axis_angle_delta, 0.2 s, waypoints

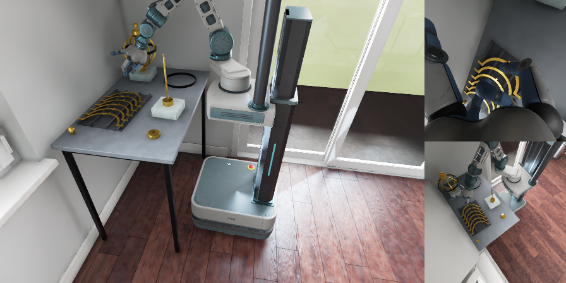R 624 -55 904, 51 3 -86, -82 30 -48, 84, tips 0 -126 136, 26 0 158, 0 -24 100, -26 0 158. Base. Camera -45 1116 1457, 14 -77 -62, -98 -20 2

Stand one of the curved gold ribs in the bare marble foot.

position: 1.0 -0.3 -4.9; rotation: -0.65 -0.36 0.67 13.5; gripper: 8.4; thumb: 0.0 0.0 0.0; index: 0.0 0.0 0.0; middle: 0.0 0.0 -0.1; ring: 0.0 0.0 0.0
